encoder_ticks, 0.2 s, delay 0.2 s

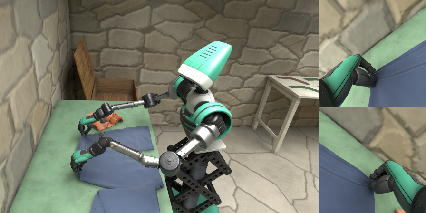R joints 58 26 -49 74 21 -57 40, 700 -154 849, 20 1 -98, 98 0 20, 0, tips 15 40 124, 22 51 126, 3 48 125, -13 47 121, -28 48 109. L joints 64 29 -59 73 26 -54 46, 705 152 854, 21 0 -98, -98 0 -21, 0, tips 16 -38 125, 21 -52 126, 7 -49 126, -12 -47 122, -28 -49 109. Torso joints 238. Base. Camera 562 1128 1750, -22 -86 -47, -98 19 11
2703,2339,1494,2889,2291,1404,2499,0,15,40,124,22,51,126,3,48,125,-13,47,121,-28,48,109,2776,2373,1376,2881,2339,1431,2567,0,16,-38,125,21,-52,126,7,-49,126,-12,-47,122,-28,-49,109,238,0,0,2048

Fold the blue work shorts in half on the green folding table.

2708,2313,1489,2825,2294,1435,2484,0,21,77,103,18,27,114,5,37,119,-13,47,121,-28,48,109,2776,2344,1372,2816,2347,1459,2547,0,21,-80,102,19,-27,114,5,-37,119,-12,-47,122,-28,-49,109,238,0,0,2048
